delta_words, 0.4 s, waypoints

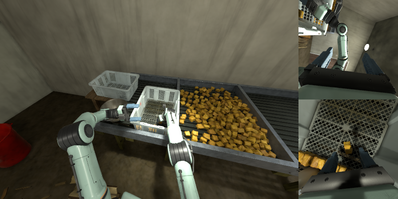R 110 735 563, -13 90 42, 95 0 30, 66. L -70 496 438, 99 -10 -5, -9 -98 18, 94. Camera 809, 0 66 75, 100 0 0

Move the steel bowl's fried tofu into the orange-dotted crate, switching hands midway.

R right 8 up 123 near 27 tipaway 0 L right 0
